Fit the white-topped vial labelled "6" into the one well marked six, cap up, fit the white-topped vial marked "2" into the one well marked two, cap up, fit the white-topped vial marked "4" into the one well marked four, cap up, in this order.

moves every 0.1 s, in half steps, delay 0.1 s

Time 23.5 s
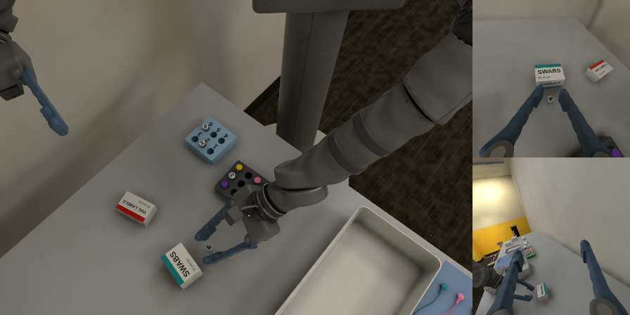C563 R423606310540507408408507461124e453540357 L480687296429565473465500594034e580585334

hold
hold
hold
hold
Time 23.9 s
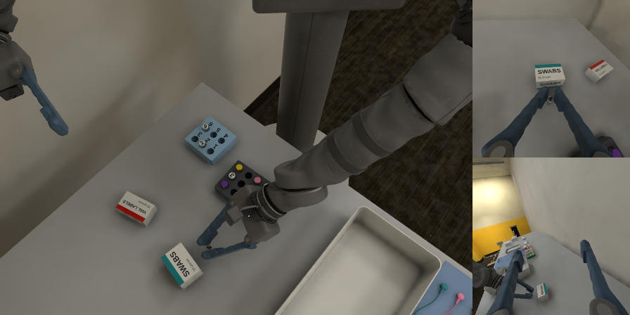C563 R423606310540507408408507461124e453540357 L480687295429565473465500594012e580585334

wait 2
L501488506
L502474518
L504458547500506500500
L506450578500514500500
L509450609500526500500
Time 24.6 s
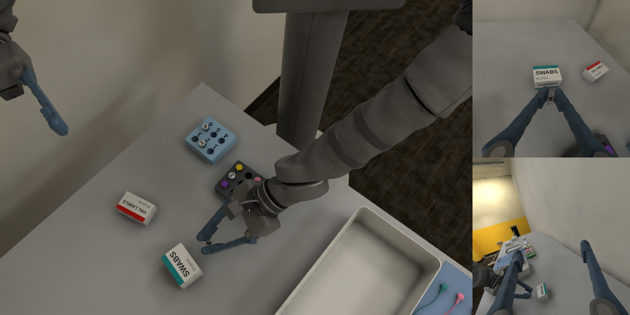C563 R423606310540507408408507461124e453540357 L480683300429565474466500594012e580577335

L510456627500538500500
L510464635502546501500
L510474637502550501500
L510480637502552501500
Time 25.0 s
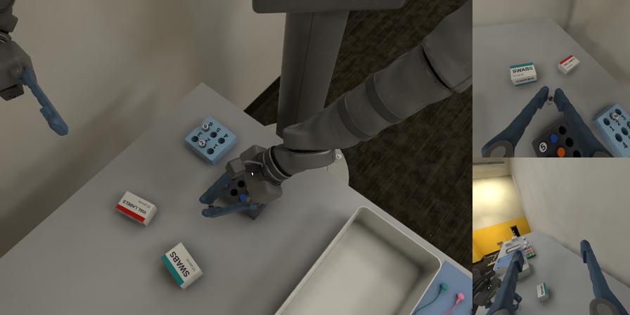C563 R423606310540507408408507461124e453540357 L482676320425565488485501599012e587571334

L512486639502552501500
L513490641500550500500
L513496641500546500500
L512502629501536498500
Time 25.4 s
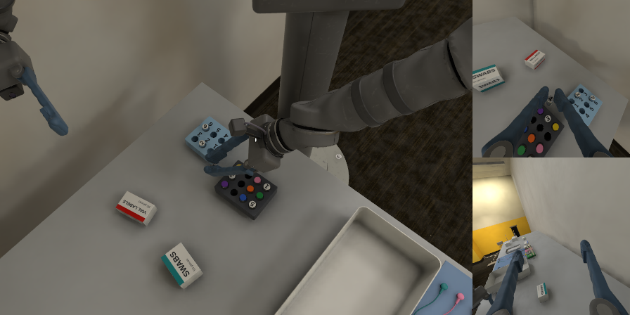C563 R423606310540507408408507461124e453540357 L483674342425565509513501599012e593574332

L509508609503524500500
L508510579503514500500
L505512552
L503510527
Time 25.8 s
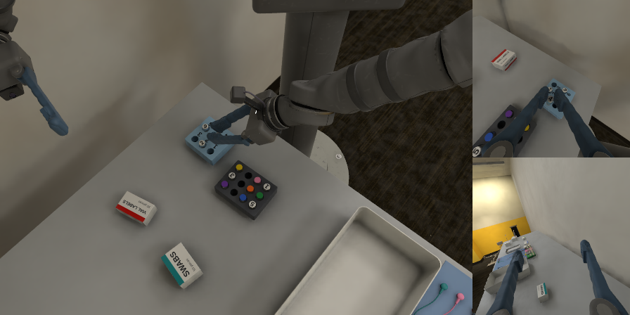C563 R423606310540507408408507461124e453540357 L485675359427565520526500597012e590573333

L501510513
hold
hold
hold
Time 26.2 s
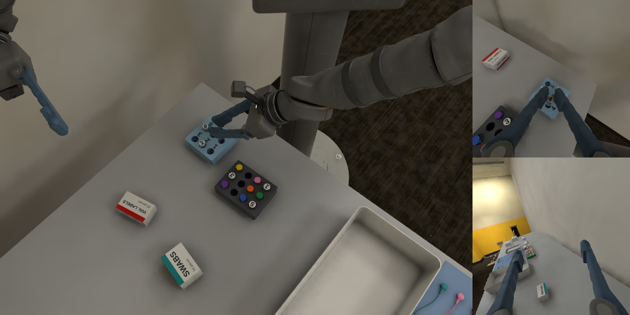C563 R423606310539507408408507461124e453540357 L485676362427565521527500596012e589574333

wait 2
L500502500
L501506498
L501510498
L501512498
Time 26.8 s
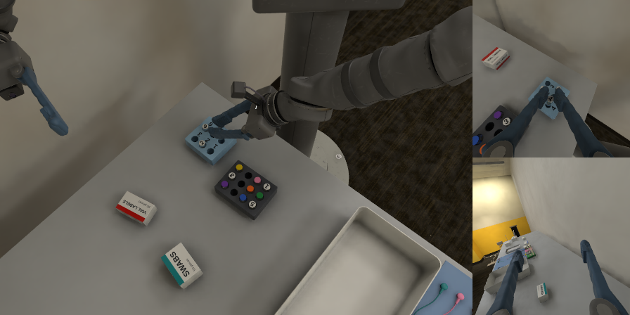C563 R423606310539507408408507461124e453540357 L485677362427565521527500596012e589574333

L502514501
L502514501
L500514500
L500514500
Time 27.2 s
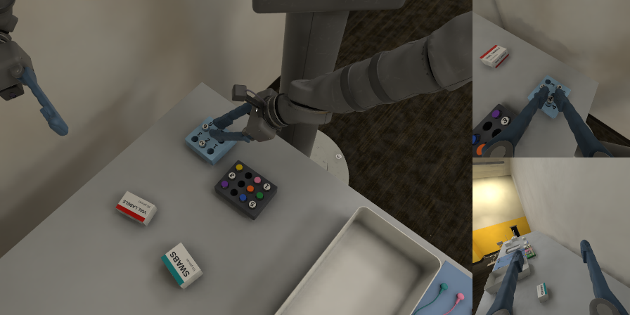C563 R423606310539507408408507461124e453540357 L485679362427565521527499596012e589576332

L500514500
L500514500
L500514500
L500514500
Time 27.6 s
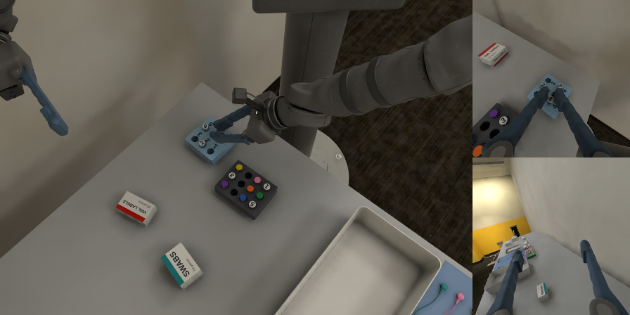C563 R423606310539507408408507461124e453540357 L485681362427565521527499596012e588578332

L500512500
L500512500
L500514500
L500514500
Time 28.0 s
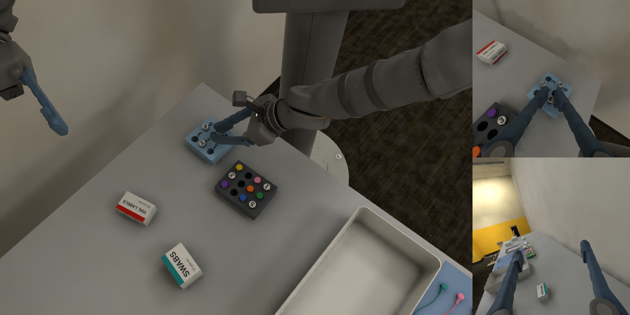C563 R423606310539507408408507461124e453540357 L485684362427565521527500596012e588580332

L500514500
L500514500
hold
L500506500
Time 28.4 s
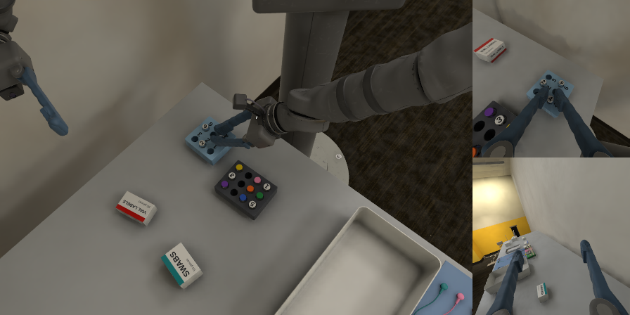C563 R423606310539507408408507461124e453540357 L485686362427565521527499596012e588582332

hold
L500502500
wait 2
L500500500499500502514
hold
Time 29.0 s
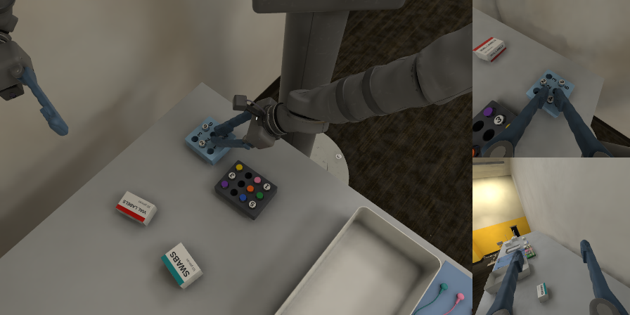C563 R423606310539507408408507461124e453540357 L485686362427565521527500596012e587583332

hold
L500500500500500500500
hold
hold
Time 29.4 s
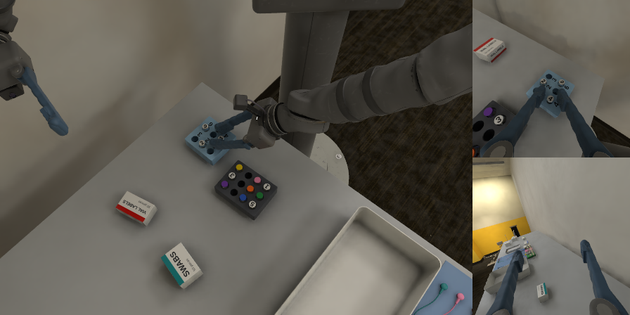C563 R423606310539507408408507461124e453540357 L485686362427565520527500596026e587583332

L500494500
L500484500
L503462500
L504434498500500503500
L510410497501500508534
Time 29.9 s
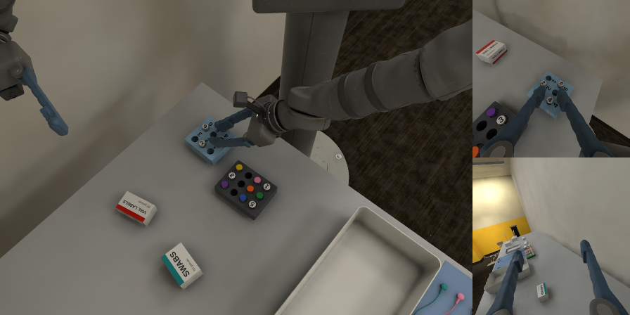C563 R423606310540507408408507461124e453540357 L485681362427565520527500596026e589578332

L519396494504500515500
L526398494506500516500
L530410492506502516500
L527430492504502512500
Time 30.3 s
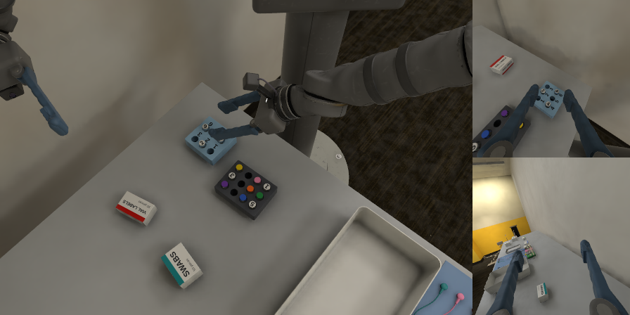C563 R423606310540507408408507461124e453540357 L489665361422559521526500596060e602572331

L522452493
L515472496
L508486499
L503494500502500501500
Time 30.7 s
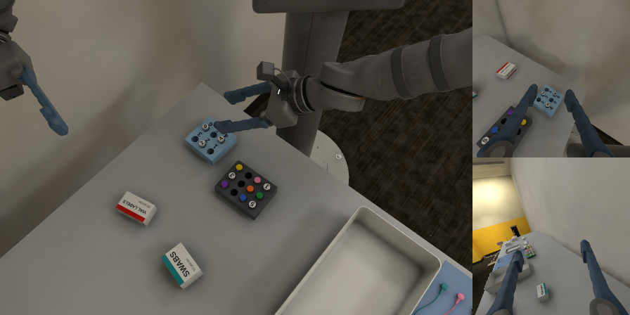C563 R423606310540507408408507461124e453540357 L492659360420556522527500596060e610572331

hold
hold
L500500500
hold
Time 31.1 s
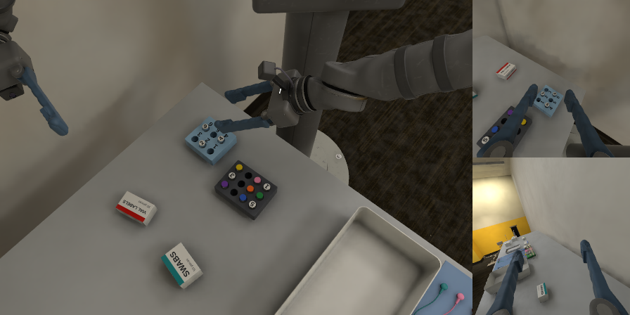C563 R423606310539507408408507461124e453540357 L492658360420556522527500596060e610573331

hold
hold
hold
hold
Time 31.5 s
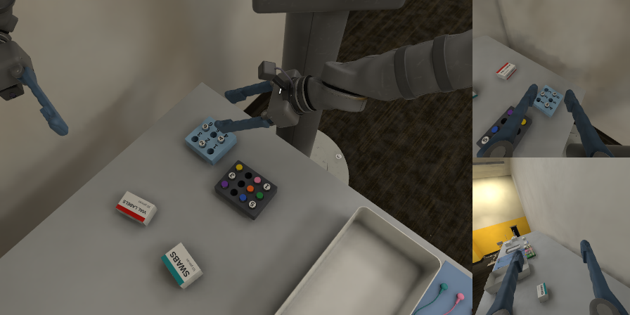C563 R423606310539507408408507461124e453540357 L492658360420556522527500596060e610573331

hold
hold
hold
hold
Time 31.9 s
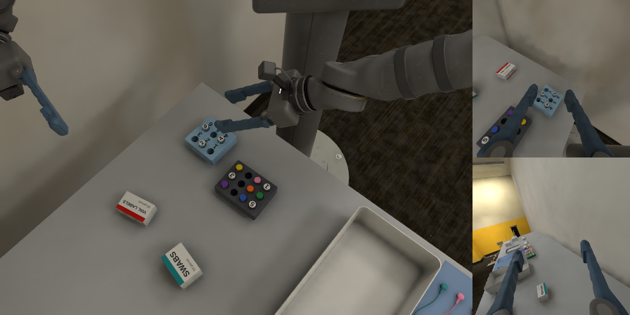C563 R423606310540507408408507461124e453540357 L492658360420556522527500596060e610573331

done
